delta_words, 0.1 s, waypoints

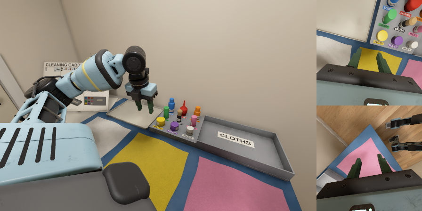R 245 288 16, 0 100 1, -82 1 -57, 48. L -54 269 438, 9 98 19, 90 0 -43, 45. Base. Head 55 30. Camera 410, 0 50 87, 100 0 0

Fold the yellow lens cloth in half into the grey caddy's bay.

R right 0 ccw 1 L tipaway 0 B497506516 E496497
